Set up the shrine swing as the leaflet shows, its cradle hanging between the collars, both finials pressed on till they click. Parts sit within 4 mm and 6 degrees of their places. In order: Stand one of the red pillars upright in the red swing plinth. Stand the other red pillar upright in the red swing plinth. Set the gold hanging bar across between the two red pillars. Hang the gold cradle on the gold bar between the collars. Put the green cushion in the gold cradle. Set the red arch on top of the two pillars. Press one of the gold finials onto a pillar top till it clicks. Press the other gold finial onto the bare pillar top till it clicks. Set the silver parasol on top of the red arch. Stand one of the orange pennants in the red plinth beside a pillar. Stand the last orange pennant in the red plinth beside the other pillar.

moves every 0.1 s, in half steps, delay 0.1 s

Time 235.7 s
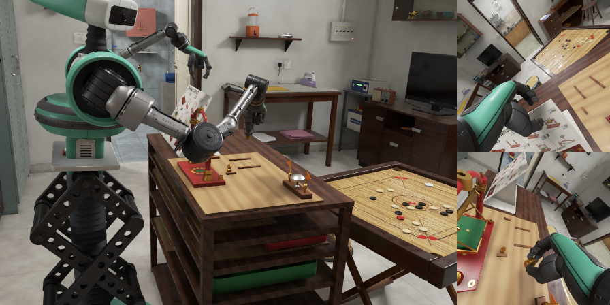C517 R517590624495600503517498599009t515535624i524559625m506559625r490543556l478542551e484580531 L469552708508600503407508464036t515479624i524427626m507428625r490460566l479461560e367545699

R436448466500536496500t502516495i499491497m500492497e504500460
R426458466500534498500t502515495
R418466468500534498500
R412472470500534498500
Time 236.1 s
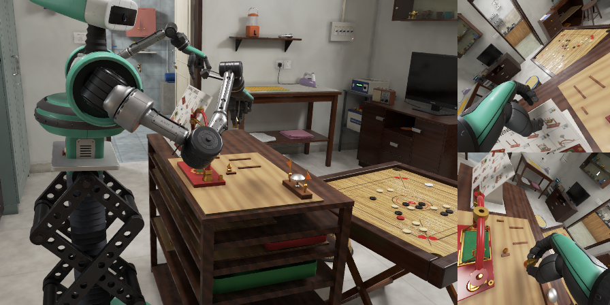C517 R503580616499600504542496591009t515535624i524559625m506559625r490543556l478542551e484581524 L469552708508600503407508464036t515479624i524427626m507428625r490460566l479461560e367545699

R416476474500532500500
R428480478502528500500e502494504
R448486484500518500500e508484500
R468492490500512500500e510482498
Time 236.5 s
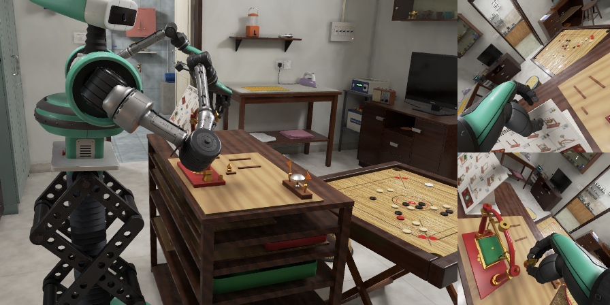C517 R487575611502600506561494579009t515535624i524558625m506558625r490543556l478542551e484581524 L468552708508600503407509464036t515479624i524427626m507428625r490460566l479461560e367545699

R484496494
Rt502510497i498493498m500495498
hold
hold
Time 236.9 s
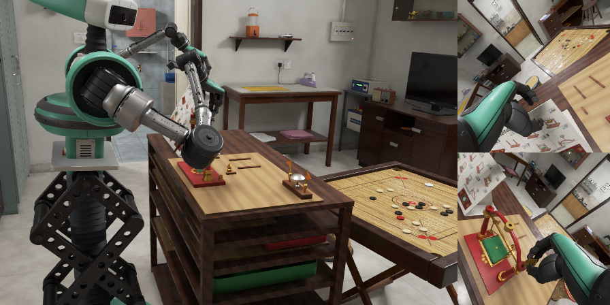C517 R484574610502600506564494577009t515534624i524559625m506559625r490543556l478542551e485580523 L469552708508600503407508464036t515479624i524427626m507428625r490460566l479461560e367545699

hold
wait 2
R498500502
hold
hold
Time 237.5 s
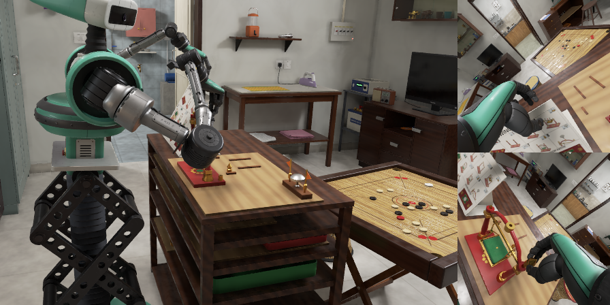C517 R484574610502600506564494577009t515534624i524559625m506558625r490543556l478542551e485580524 L469552708508600503407509464036t515479624i524427626m507428625r490460566l479461560e367545699

hold
Re504492496
hold
R500502500e508486490
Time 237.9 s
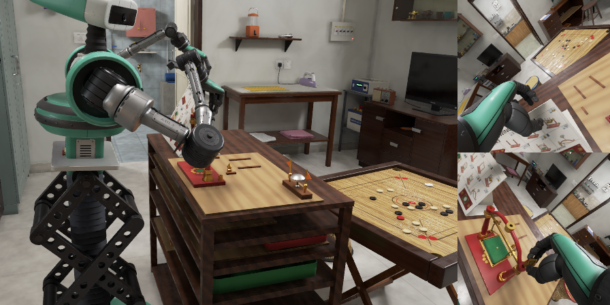C517 R484574610502600506564494577009t515534624i524559625m506558625r490543556l478542551e485579523 L469552708508600503407508464036t515479624i524427626m507428625r490460566l479461560e367545699

R500504500e508484488
R500506500e504490492
R500506502500500500500
R498508500
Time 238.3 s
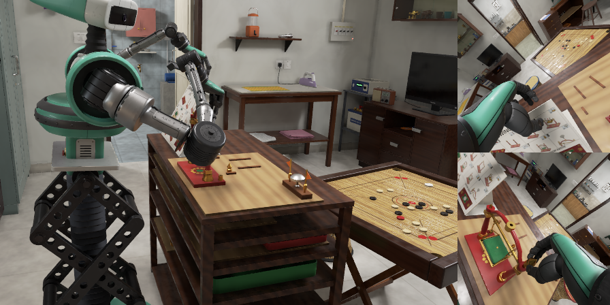C517 R484575611502600506564494577009t515534624i524559625m506558625r490543556l478542551e486577521 L469552708508600503407509464036t515479624i524427626m507428625r490460566l479461560e367545699

R498510500
R500512500
R500512500
R500510500
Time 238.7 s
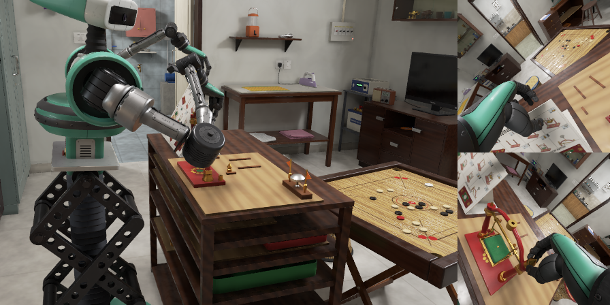C517 R484578611502600505564495577009t515534624i524559625m506558625r490543556l478542551e486578520 L469552708508600503407509464036t515479624i524427626m507428625r490460566l479461560e367545699

R500506500
hold
hold
R500500498
hold
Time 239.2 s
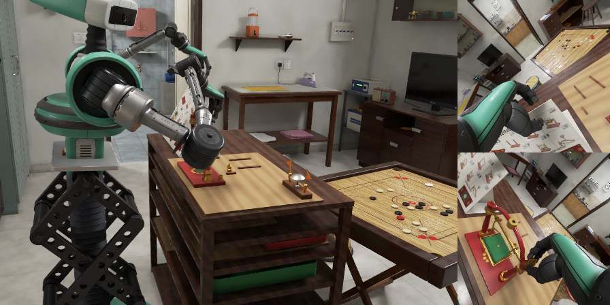C517 R484579611502600505564494577009t515534624i524559625m506558625r490543556l478542551e485578520 L469552708508600503407508464036t515479624i524427626m507428625r490460566l479461560e367545699

R500500500
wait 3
R500500500
R500504500
R500510500
R498514498t501511497i499492497
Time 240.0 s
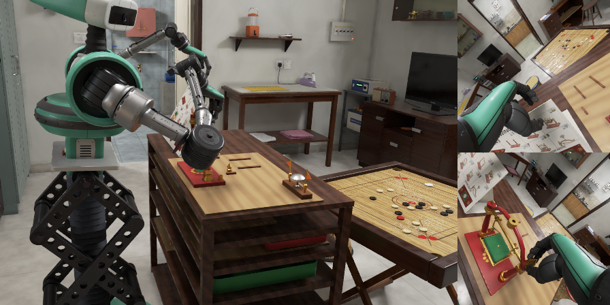C517 R484579611502600506564494577009t515534624i524559625m506558625r490543556l478542551e485579519 L468552708508600503407509464036t515479624i524427626m507428625r490460566l479461560e367545699

R500520498498500500500t501512496i499491497m499494497
R500524500t501514496m499493497
R500524500t502515495i498491497
R500524500t502516495i498493498
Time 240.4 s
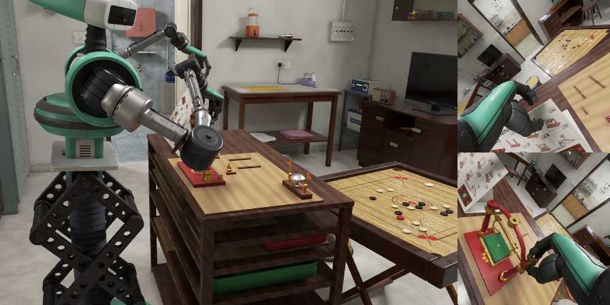C517 R484580611503600506564493577008t514535624i524557625m506558625r490543556l478542551e485579519 L468552708508600503407509464036t515479624i524427626m507428625r490460566l479461560e367545699

R502524500
hold
R502522500
R502518500
R500512500
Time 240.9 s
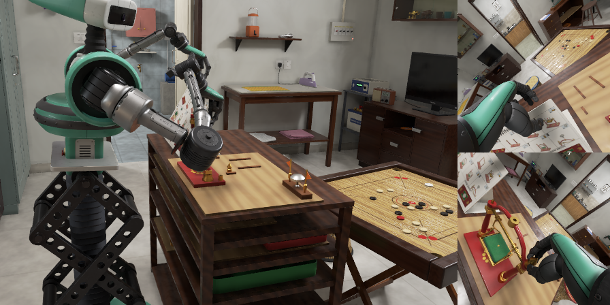C517 R484580611503600506564493577008t514536624i524558625m505559625r490543556l478542551e485579519 L468552708508600503407509464036t515479624i524427626m507428625r490460566l479461560e367545699

R500504500
R502498500
R502492500
R500490498
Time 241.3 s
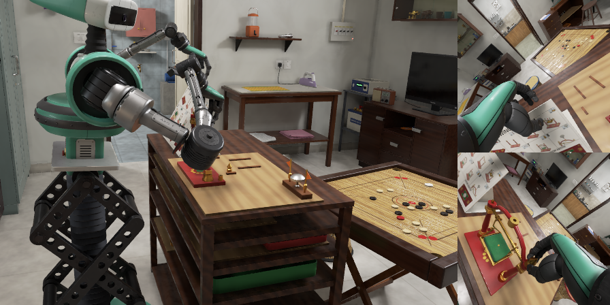C517 R484580611502600505564495577007t514536624i524558625m505559625r490543556l478542551e485579520 L469552708508600503407508464036t515479624i524427626m507428625r490460566l479461560e367546699

R498490498
R498492500
hold
hold
